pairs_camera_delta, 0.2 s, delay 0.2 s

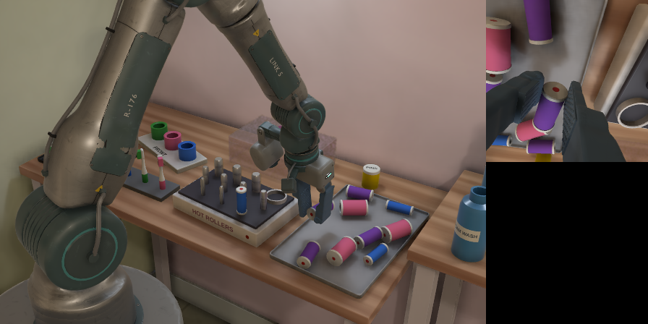R 132 98 1233, 14 75 64, -73 -36 58, 27. Base. Camera 780, -2 -86 -51

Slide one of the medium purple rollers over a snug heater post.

position x=-29 y=-50 z=-6 rotation rx=-4.8 ry=-1.1 rz=+16.3 grip=-27 | base forward=+0 left=+0 turn_left=+0.0
